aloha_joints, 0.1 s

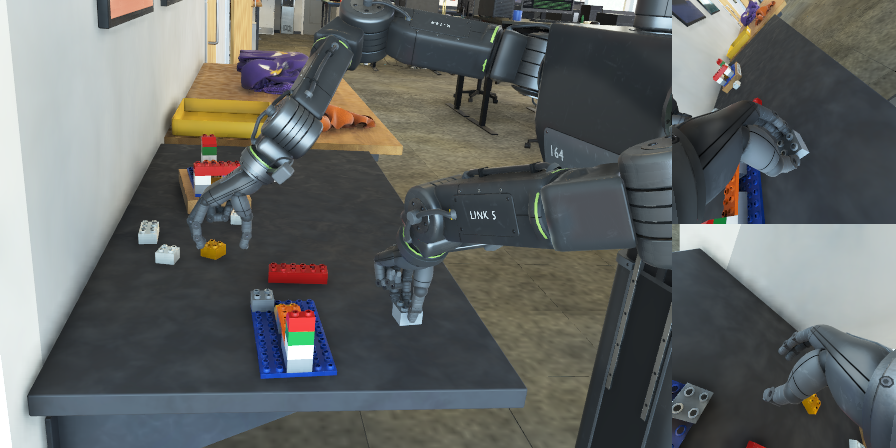R joints 102 34 -124 95 55 -57 93, 604 -175 85, 0 0 -100, 97 -25 0, 51, tips 12 8 105, 20 71 105, 5 71 106, -8 34 56, -18 33 50. L joints 88 39 -111 119 86 -35 -14, 379 21 56, -1 0 -100, 0 100 0, 26, tips 13 -20 104, 20 -59 105, 6 -59 105, -9 -36 47, -18 -35 43. Torso joints 715. Base. Camera 724 753 465, -29 -89 -35, -96 28 7
[1.533, 0.687, -1.945, 2.073, 1.503, -0.608, -0.237, 0.33, 0.013, -0.020, 0.104, 0.020, -0.059, 0.105, 0.006, -0.059, 0.105, -0.009, -0.036, 0.047, -0.018, -0.035, 0.043, 1.776, 0.597, -2.158, 1.665, 0.967, -1.000, 1.626, 0.63, 0.012, 0.008, 0.105, 0.020, 0.071, 0.105, 0.005, 0.071, 0.106, -0.008, 0.034, 0.056, -0.018, 0.033, 0.050, 0.715, 0.000, 0.000, 0.000]

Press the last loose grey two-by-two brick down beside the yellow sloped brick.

[1.501, 0.476, -1.862, 1.792, 1.698, -0.650, -0.427, 0.14, 0.015, -0.040, 0.098, 0.018, -0.049, 0.103, 0.005, -0.050, 0.101, -0.009, -0.036, 0.047, -0.018, -0.035, 0.043, 1.732, 0.657, -2.136, 1.449, 1.051, -0.907, 1.429, 0.64, 0.012, 0.007, 0.105, 0.020, 0.072, 0.105, 0.005, 0.072, 0.106, -0.008, 0.034, 0.055, -0.018, 0.033, 0.050, 0.716, 0.000, 0.000, 0.000]
